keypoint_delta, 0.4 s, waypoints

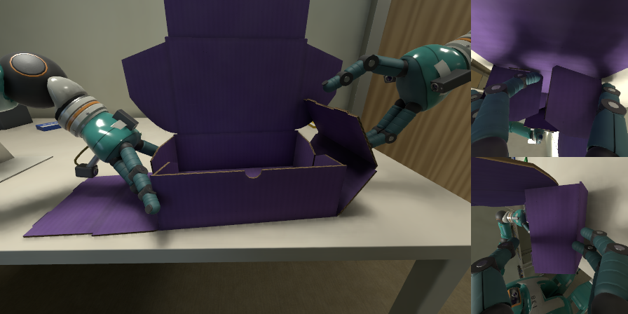R 172 70 312, -86 50 5, 50 86 6, 91, tips 0 -58 145, 12 56 147, -12 44 146. L -102 175 291, 73 68 0, -9 10 99, 126, tips 0 89 139, 12 -22 144, -12 -107 124. Base. Head 0 24. Camera 197, 0 41 91, 100 0 0

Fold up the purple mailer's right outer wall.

R494517500488477497508519499t500499500i500500500m500550486 L502511499497505492496503501t500495503i500498502m500501500 B500500500
